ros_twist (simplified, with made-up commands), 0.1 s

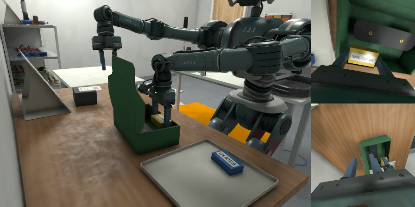R 625 -178 240, 0 26 -97, -100 0 0, 37. L 505 54 79, -1 -1 -100, 1 -100 1, 75. Base. Camera 859 675 399, -44 -83 -34, -89 46 3

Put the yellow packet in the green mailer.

right_twist: {linear: {x: 0.000, y: 0.000, z: 0.000}, angular: {x: 0.00, y: 0.00, z: 0.00}}
right_gripper: {position: 0.037}
left_twist: {linear: {x: 0.004, y: 0.006, z: -0.131}, angular: {x: 0.00, y: 0.00, z: 0.00}}
left_gripper: {position: 0.065}
cmd_vel: {linear: {x: 0.000, y: 0.000}, angular: {z: 0.00}}
